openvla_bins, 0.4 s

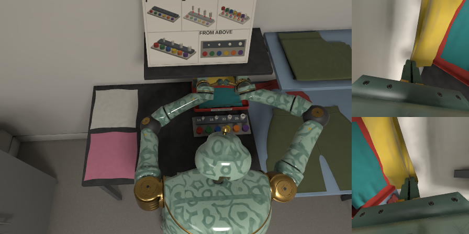R 314 -221 1262, -5 -52 85, -3 -85 -52, 2. L 124 -215 1258, -4 -52 85, 2 85 52, 2. Base. Camera 1197, 0 -46 -89

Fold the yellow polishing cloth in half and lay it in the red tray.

128 128 128 128 128 128 0 128 128 128 128 128 128 4 128 128 128
